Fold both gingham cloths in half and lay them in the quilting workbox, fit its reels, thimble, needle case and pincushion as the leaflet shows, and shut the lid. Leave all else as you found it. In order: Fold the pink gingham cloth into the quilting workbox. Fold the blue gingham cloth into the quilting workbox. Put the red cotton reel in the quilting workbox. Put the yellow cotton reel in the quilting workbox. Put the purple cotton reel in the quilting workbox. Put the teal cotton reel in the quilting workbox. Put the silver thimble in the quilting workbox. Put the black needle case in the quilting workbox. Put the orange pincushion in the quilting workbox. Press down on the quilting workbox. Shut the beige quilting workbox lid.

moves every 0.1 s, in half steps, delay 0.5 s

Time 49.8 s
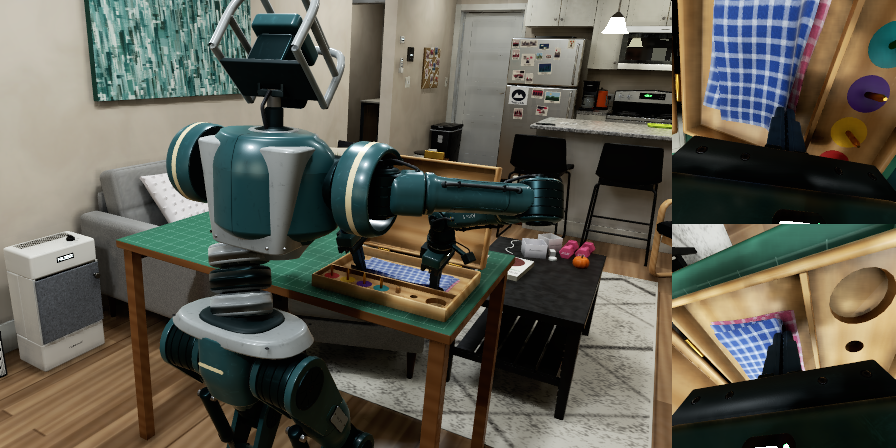C517 R568643579501596529448525418002e600562501 L522643607525596516455526415002e443570631

hold
L500500500500500500500
hold
R500496500 L500496500
R500478500 L500478500
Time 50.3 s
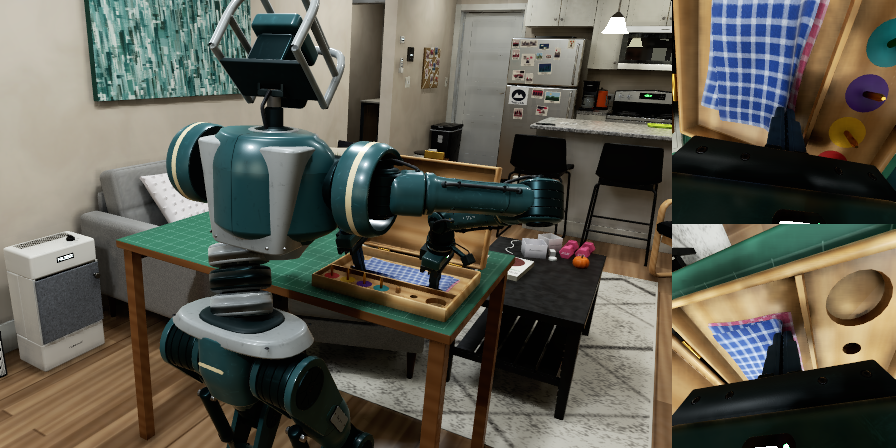C517 R568643579501596529448525418002e600563501 L522643607525596515455526415002e443570631

R500454500 L500454500498500501500
R497426499497500504500 L498426496495502504500
R497402495494498505500 L497408495494502505500
R505388478494498505500 L496410491490502507500
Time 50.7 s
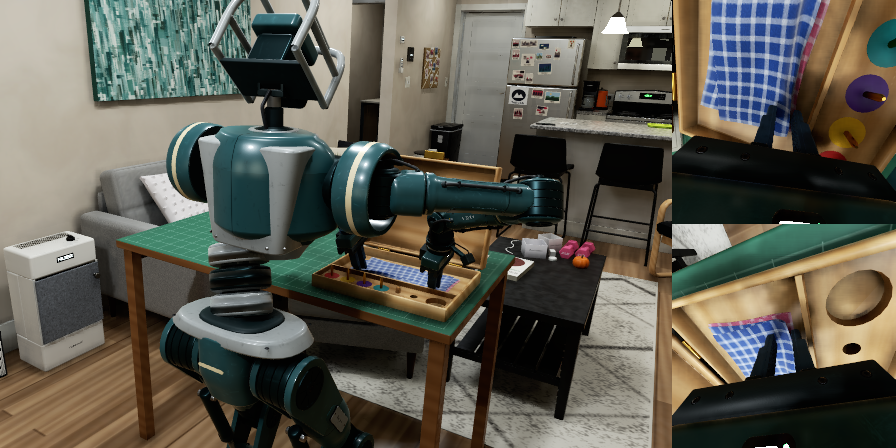C517 R568643579501596529448525418022e600563501 L522643607525596516455526414022e443570631

R516384457495500503500 L494422487486502509500
R523390441498500501500 L492440484486502509500
R526392433502500499500 L489450481488502508500e496470500
R528398427505500497500e477498407 L485460478488502508500
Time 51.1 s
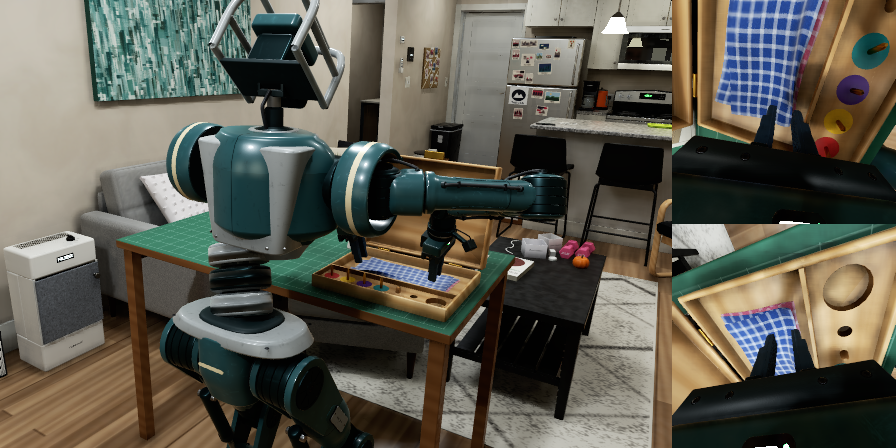C517 R567632579500596528448524418022e600560499 L522632607523596513454523414022e443565631

R529398425507502497500 L487462477490502507500
R528404427507502497500 L487468477489502505500
R527412430505502496500 L487474477491502504500
R524426443505500496500 L490476483494500505500
